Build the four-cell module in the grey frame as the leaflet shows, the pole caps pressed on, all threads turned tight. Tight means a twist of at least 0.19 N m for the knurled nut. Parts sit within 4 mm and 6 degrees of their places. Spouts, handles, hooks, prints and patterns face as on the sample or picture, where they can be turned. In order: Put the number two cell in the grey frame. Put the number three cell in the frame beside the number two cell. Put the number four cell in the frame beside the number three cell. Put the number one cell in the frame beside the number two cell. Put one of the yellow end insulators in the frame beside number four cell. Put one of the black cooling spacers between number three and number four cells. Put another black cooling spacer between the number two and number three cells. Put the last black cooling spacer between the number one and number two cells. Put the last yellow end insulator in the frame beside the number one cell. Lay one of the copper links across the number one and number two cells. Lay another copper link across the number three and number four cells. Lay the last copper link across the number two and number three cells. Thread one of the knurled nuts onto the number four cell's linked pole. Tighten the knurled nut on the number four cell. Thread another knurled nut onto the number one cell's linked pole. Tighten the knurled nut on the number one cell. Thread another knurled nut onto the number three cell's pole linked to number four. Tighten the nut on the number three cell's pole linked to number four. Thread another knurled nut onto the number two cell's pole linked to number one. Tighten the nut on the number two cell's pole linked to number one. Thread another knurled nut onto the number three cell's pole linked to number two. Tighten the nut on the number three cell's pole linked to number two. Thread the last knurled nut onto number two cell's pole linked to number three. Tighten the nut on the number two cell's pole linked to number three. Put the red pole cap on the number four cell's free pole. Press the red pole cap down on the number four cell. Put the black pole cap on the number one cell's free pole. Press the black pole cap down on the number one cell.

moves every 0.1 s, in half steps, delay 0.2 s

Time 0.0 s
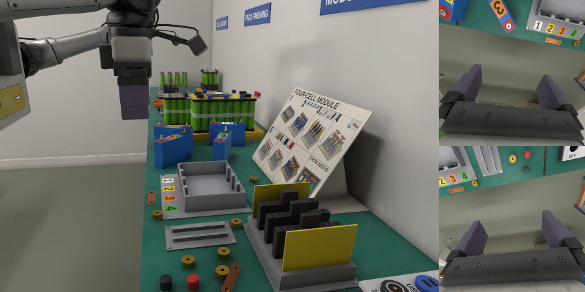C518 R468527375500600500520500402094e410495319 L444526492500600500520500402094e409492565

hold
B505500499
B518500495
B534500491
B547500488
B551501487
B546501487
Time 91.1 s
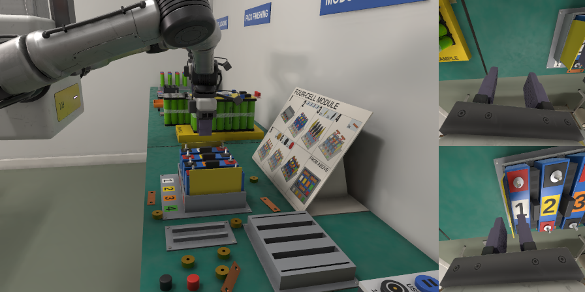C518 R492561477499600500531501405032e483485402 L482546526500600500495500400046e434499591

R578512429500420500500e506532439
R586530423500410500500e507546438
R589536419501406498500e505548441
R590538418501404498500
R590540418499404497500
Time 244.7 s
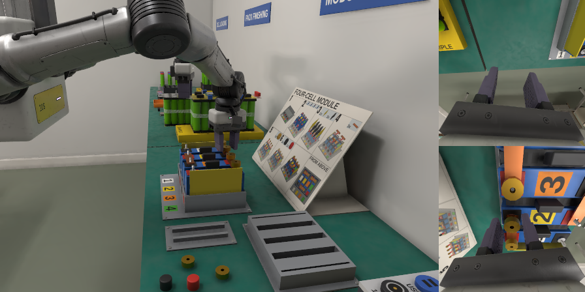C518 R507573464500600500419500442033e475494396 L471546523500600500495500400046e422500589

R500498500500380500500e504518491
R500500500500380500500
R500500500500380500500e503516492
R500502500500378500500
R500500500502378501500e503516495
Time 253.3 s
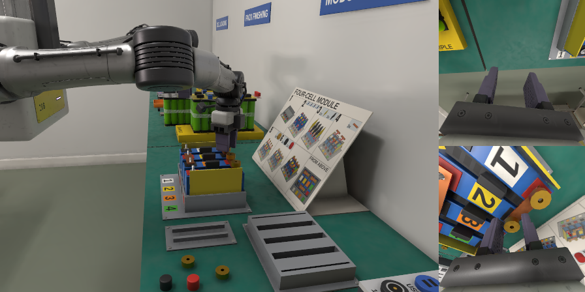C518 R507573464499600500516501599033e477509390 L471546523500600500495500400046e422500589

R500500500502380501500e499504497
R500500500502388501483
R500500500500430500500
R500500500500474500500
hold
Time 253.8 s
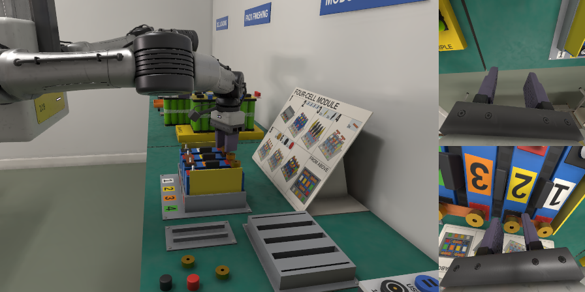C518 R507573464499600500430500571033e477511390 L471546523500600500495500400046e422500589

hold
hold
hold
hold
R500500500500550500490
R500500500500600500500e499488502
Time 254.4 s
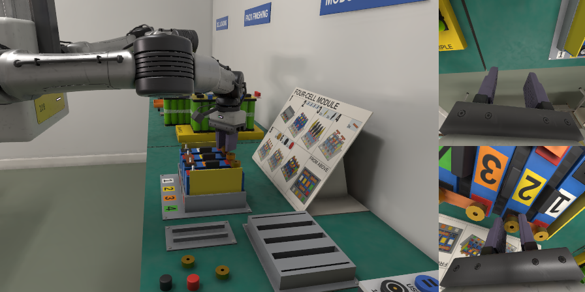C518 R507573464499600499429500571024e477511389 L471546523500600500495500400046e422500589

R500500500500618500500
R500500500498620499500
R500500500498620499500e499488504
R500500500498620499500
R500500500500622500500e499486504
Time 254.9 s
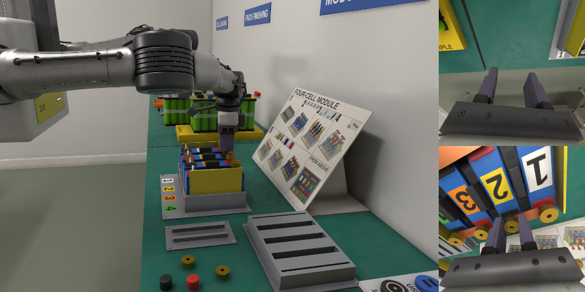C518 R507573464499600500520500598023e477509390 L471546523500600500495500400046e422500589

R500500500500622500500
R500500500500620500500
R500500500500620500500e499490504
R500500500497620501500
R500500500499620502500e499484509
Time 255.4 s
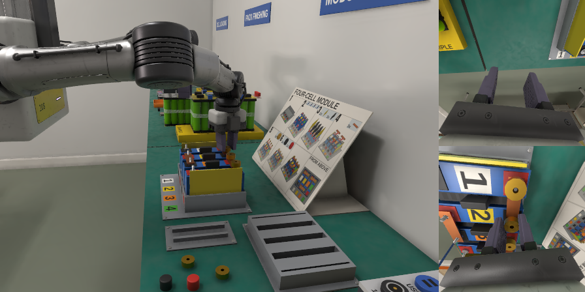C518 R507573464500600500599500513023e476506391 L471546523500600500495500400046e422500589

R500500500500620500500
R500500500500620500500e499484509
R500500500500622500500
R500500500498622499500e497482508
R499500502498622499500
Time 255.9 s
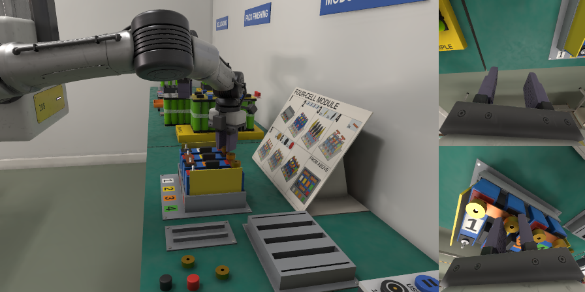C518 R507573464500600500564501423023e476502392 L471546523500600500495500400046e422500589

R499500502500620500500e496480509
R500500500500620500500
R500500500499620502500e495478511
R500500500499620502500
R499500502498622499500
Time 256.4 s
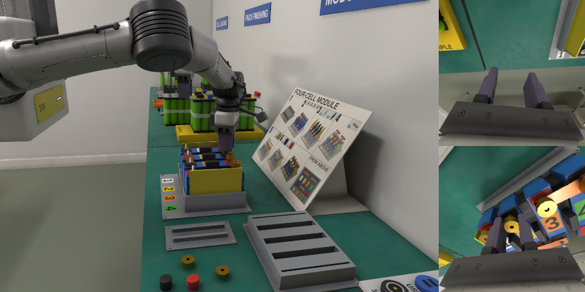C518 R507573464499600500449500414023e475497395 L471546523500600500495500400046e422500589

R500500500498622499500e496480517
R500500500500612500510
R500500500500570500500
R500500500500526500500
hold
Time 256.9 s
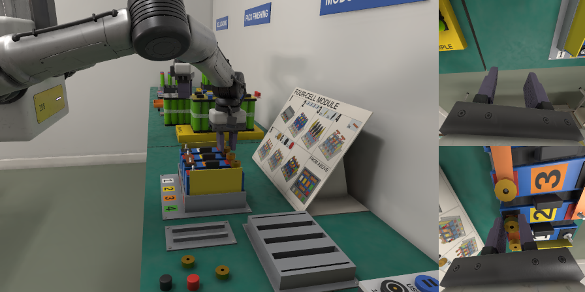C518 R507573464500600500401500483023e474492397 L471546523500600500495500400046e422500589

hold
hold
hold
hold
R500500500500452500500e501504498
R499500502500402500500
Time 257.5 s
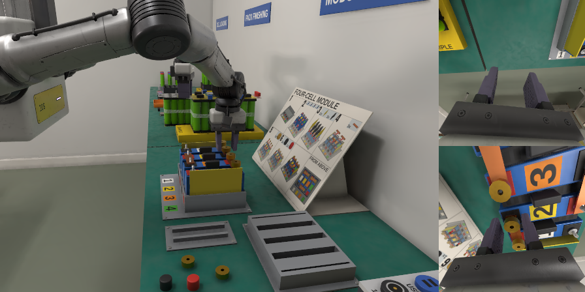C518 R507573464500600500402500481033e474492397 L471546523500600500495500400046e422500589

R500500500500384500500e505520489
R500500500500384500500
R500500500500382500500e505522489
R500500500500382500500
R500500500500382500500e503516492
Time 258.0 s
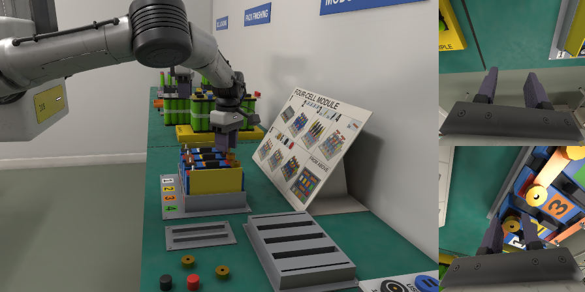C518 R507573464500600500459500409033e475497394 L471546523500600500495500400046e422500589

R500500500500382500500
R500500500502384501500e503514492
R500500500502384501500
R500500500500382500500
R500502500500382500500e502516497
